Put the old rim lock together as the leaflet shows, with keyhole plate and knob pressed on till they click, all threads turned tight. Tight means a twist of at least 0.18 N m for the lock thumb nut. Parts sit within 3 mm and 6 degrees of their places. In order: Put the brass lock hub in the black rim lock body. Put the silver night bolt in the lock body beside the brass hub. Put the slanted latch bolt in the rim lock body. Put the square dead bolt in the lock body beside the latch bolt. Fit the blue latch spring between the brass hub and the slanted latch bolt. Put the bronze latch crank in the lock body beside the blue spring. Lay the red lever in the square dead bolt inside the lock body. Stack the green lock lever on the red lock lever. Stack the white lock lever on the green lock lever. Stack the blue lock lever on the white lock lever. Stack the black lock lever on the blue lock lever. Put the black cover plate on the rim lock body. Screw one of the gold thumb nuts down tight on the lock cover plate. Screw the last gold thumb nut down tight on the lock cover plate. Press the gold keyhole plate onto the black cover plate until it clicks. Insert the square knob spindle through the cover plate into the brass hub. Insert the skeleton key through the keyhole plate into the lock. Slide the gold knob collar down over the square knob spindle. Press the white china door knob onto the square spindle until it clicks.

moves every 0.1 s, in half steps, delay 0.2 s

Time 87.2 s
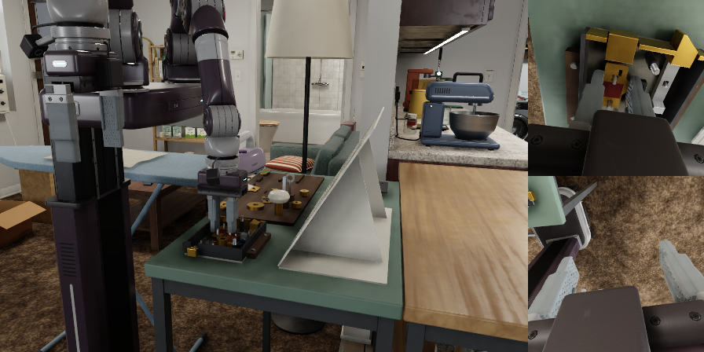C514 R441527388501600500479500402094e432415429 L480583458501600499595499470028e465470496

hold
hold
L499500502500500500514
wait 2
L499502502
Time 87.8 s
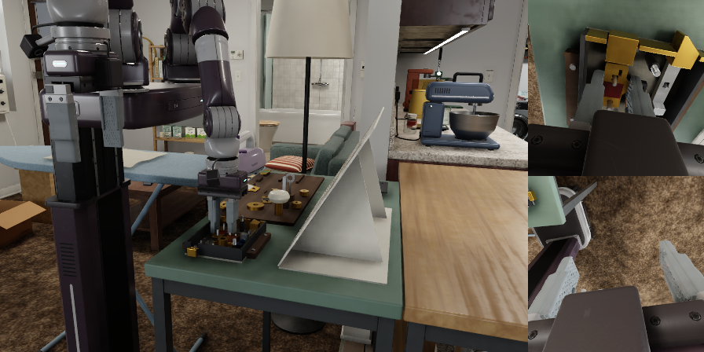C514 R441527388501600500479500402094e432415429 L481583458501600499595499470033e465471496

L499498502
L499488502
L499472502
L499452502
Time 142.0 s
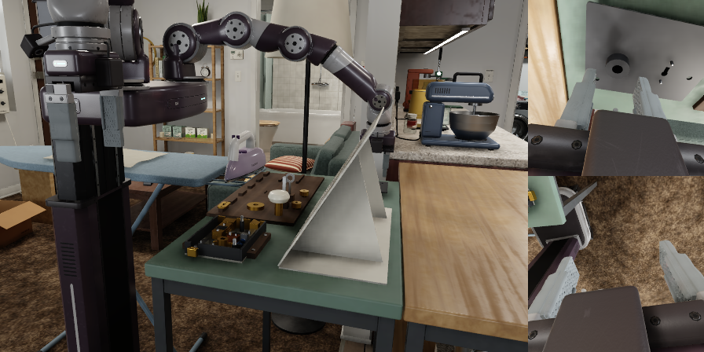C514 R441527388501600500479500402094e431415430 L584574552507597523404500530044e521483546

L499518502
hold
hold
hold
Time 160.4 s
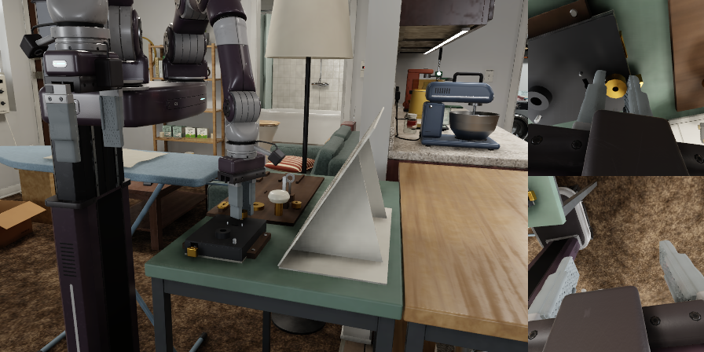C514 R441527388501600500479500402094e432415430 L490576464500600500568500574024e474459495

L499502502500392500500
L499502502500392500500
L499502502500394500500
L499502502500394500500
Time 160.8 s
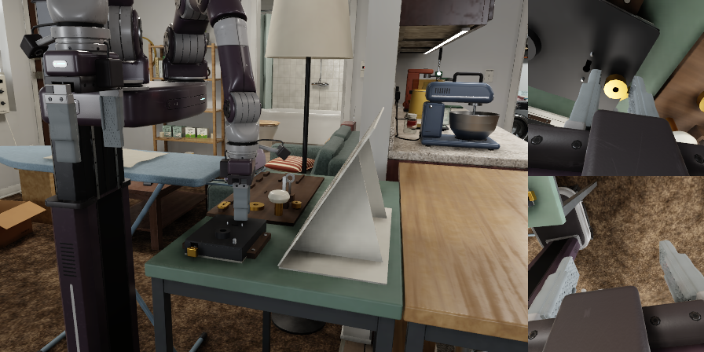C514 R441527388501600500479500402094e432415430 L490577464500600500497500600034e474460495

L499502502500394500500
L499502502500394500500
L499500502500394500500
L499500502500394500500
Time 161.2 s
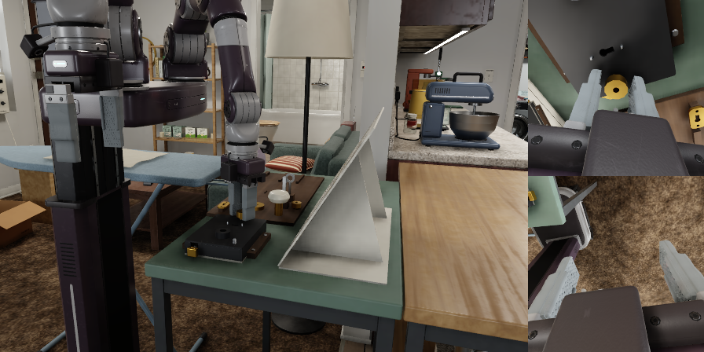C514 R441527388501600500479500402094e432415430 L490577464500600500427500569034e474460495

L498502501500394500500
L498502501500394500500
L499502504500392500500
L499502504500392500500
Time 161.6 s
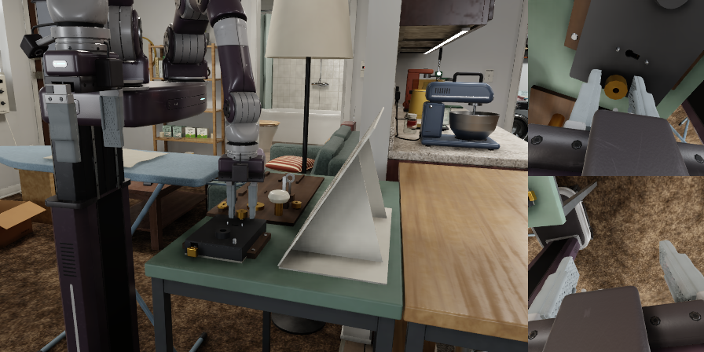C514 R441527388501600500479500402094e432415430 L490577464501600500400501497034e474460495

L499502502499394502500
L499500502499394502500
L499500502500394500500
L499502502500394500500
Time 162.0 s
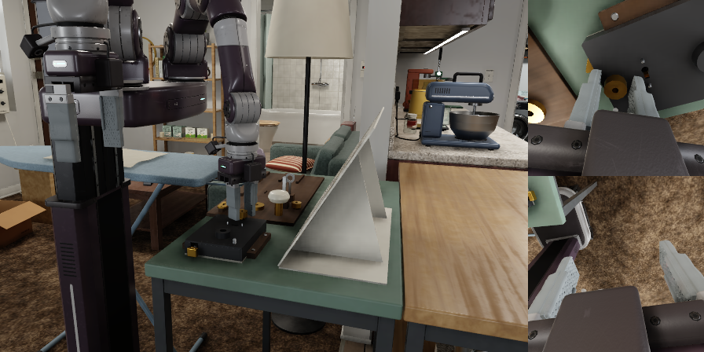C514 R441527388501600500479500402094e432415430 L490577464500600500432500427034e474460495

L499502502500394500500
L499502502500394500500
L499502502500394500500
L498502501500394500500
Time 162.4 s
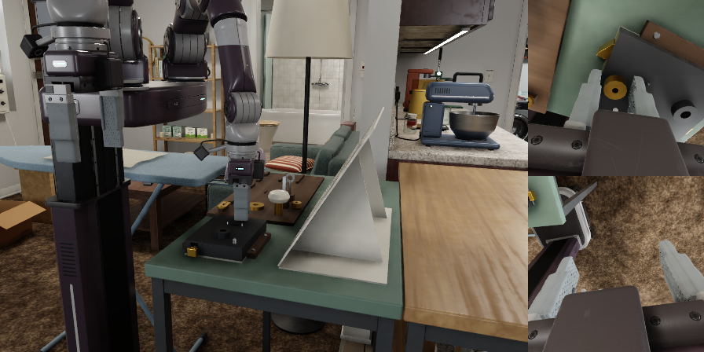C514 R441527388501600500479500402094e432415430 L490577464500600500503500400034e474460495

L499500502500394500500
L499500502500394500500
L499502502500400500500
L499502502500436500500
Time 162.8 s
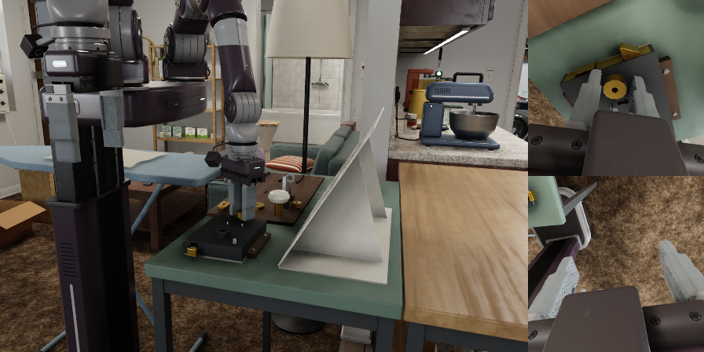C514 R441527388501600500479500402094e432415430 L490577464500600500573500431034e474460495

hold
hold
hold
hold
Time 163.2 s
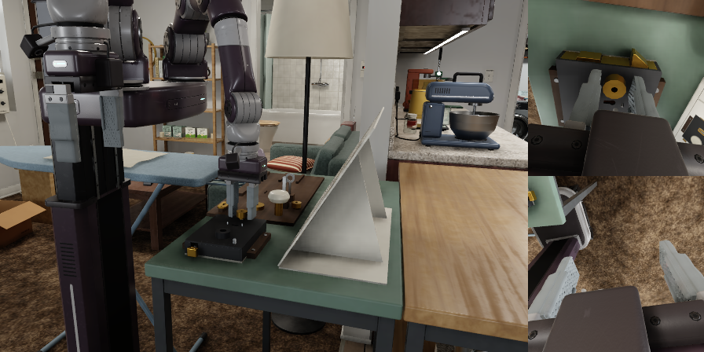C514 R441527388501600500479500402094e432415430 L490577464500600500593500464034e474460495

L498502501498544499466
L498502501498588499500
L499502502498606499500
L499500502500608500500
L499500502501608498500
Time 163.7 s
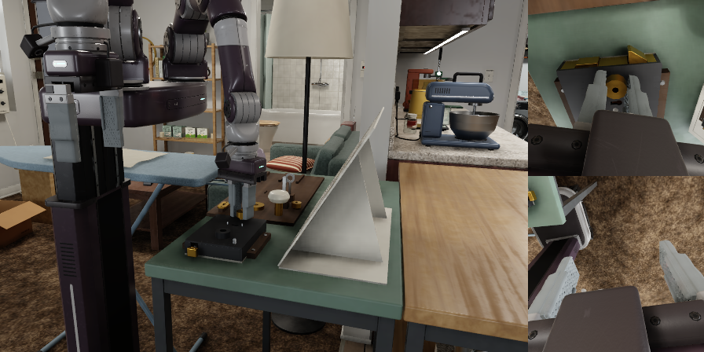C514 R441527388501600500479500402094e432415430 L490577464500600499577500437023e474460495

L499500502499610498500
L499500502500608500500
L499500502500608500500
L499500502500608500500
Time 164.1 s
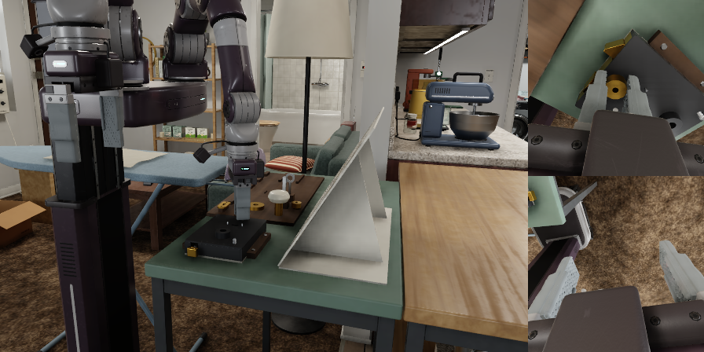C514 R441527388501600500479500402094e432415430 L490577464501600500509500400022e474460495

L499500502500608500500
L499500502500608500500
L499500502500608500500
L499500502500608500500
